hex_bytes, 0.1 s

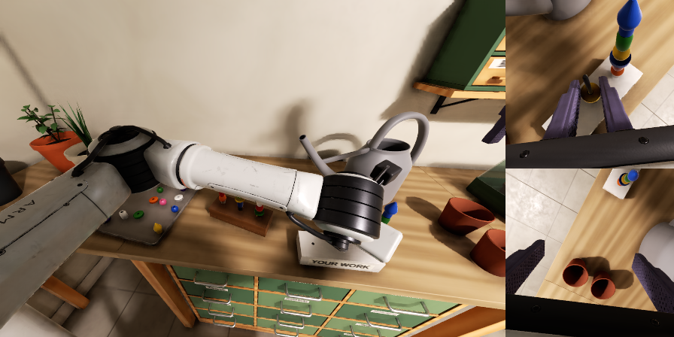R 418 116 192, 0 100 0, -24 0 97, 128. L 217 343 237, 44 79 43, 69 0 -72, 27. Base. Head 6 35. Camera 443, 0 57 82, 100 0 0

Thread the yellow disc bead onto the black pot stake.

800800800800800800000800800800800800800AB3800800800800800
